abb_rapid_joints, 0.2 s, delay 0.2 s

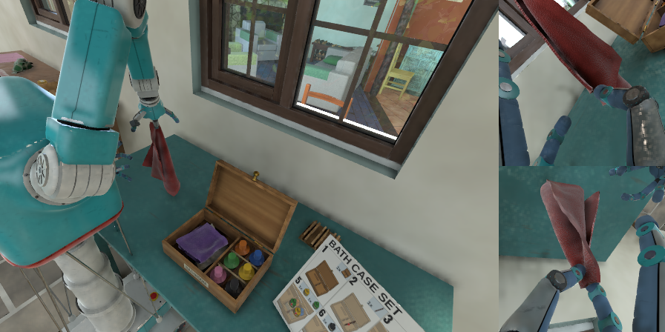R joints 152 25 -135 118 -24 13 174, 377 -1 359, 26 31 -91, 40 82 40, 0, tips 0 -3 125, 76 0 122, 0 9 125, -75 0 122. L joints -17 41 -41 125 -146 -6 -107, 303 119 169, 71 -71 -1, -71 -71 -1, 40, tips 0 27 123, 94 0 111, 0 -27 123, -94 0 111. Torso joints 554. Base. Camera -80 -699 811, 67 42 -61, 59 -80 10
T_ROB_R: MoveAbsJ [152.4,25.4,-134.6,118.5,-23.6,12.7,173.6], vmax, fine, tool0;
T_ROB_R: g_MoveTo 0.0;
T_ROB_R: Set_thumb [0.0,-3.5,124.6];
T_ROB_R: Set_index [75.6,0.0,122.1];
T_ROB_R: Set_middle [0.0,9.4,125.1];
T_ROB_R: Set_ring [-75.3,0.0,122.2];
T_ROB_L: MoveAbsJ [-16.8,40.8,-41.0,124.7,-145.8,-6.0,-107.3], vmax, fine, tool0;
T_ROB_L: g_MoveTo 39.9;
T_ROB_L: Set_thumb [0.0,26.7,123.2];
T_ROB_L: Set_index [93.9,0.0,110.6];
T_ROB_L: Set_middle [0.0,-26.6,123.3];
T_ROB_L: Set_ring [-93.6,0.0,110.9];
Set_torso [553.5];
Set_base [0.0,0.0,0.0];

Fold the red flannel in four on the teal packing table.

T_ROB_R: Set_thumb [0.0,22.8,104.5];
T_ROB_R: Set_index [75.5,0.0,122.2];
T_ROB_R: Set_middle [0.0,-26.3,95.6];
T_ROB_R: Set_ring [-75.3,0.0,122.3];
T_ROB_L: MoveAbsJ [-13.8,35.9,-41.0,122.4,-146.0,-2.4,-108.1], vmax, fine, tool0;
T_ROB_L: g_MoveTo 39.8;
T_ROB_L: Set_thumb [0.0,26.6,123.2];
T_ROB_L: Set_index [97.1,0.0,107.4];
T_ROB_L: Set_middle [0.0,-26.5,123.4];
T_ROB_L: Set_ring [-97.2,0.0,107.4];
